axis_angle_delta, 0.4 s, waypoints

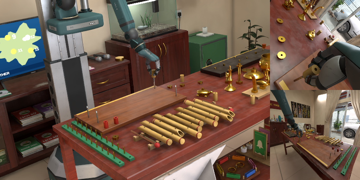R 598 217 894, 0 0 -100, 94 35 0, 13, tips 15 31 124, 24 61 126, 6 57 125. Base. Camera 2215 -872 1551, -80 48 -36, 54 84 -10

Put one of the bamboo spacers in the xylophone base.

position: 0.0 0.0 -3.6; rotation: 0.31 0.15 0.94 0.8; gripper: 0.0; thumb: 0.1 0.8 -0.2; index: -0.1 -0.5 -0.2; middle: 0.0 -0.3 -0.1
